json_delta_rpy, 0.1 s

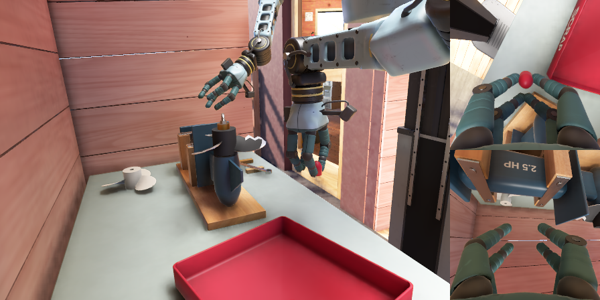R 395 -335 242, 80 17 -57, -21 98 0, 40, tips 19 -28 131, 19 28 131, -19 28 131, -19 -28 131. L 281 8 131, -2 3 -100, 83 55 0, 16, tips 18 17 130, 19 -15 131, -19 -6 130, -19 5 130. Base. Camera 605 536 355, -26 -92 -29, -96 29 -7

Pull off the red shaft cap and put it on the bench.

{"right": {"grip": 0.36}, "left": {"position": {"x": -2.8, "y": 1.3, "z": -19.3}, "rotation": {"roll": 0.0, "pitch": 0.0, "yaw": -0.5}, "grip": 0.01, "index": {"index_x": 0.0, "index_y": 0.4, "index_z": -0.9}}}
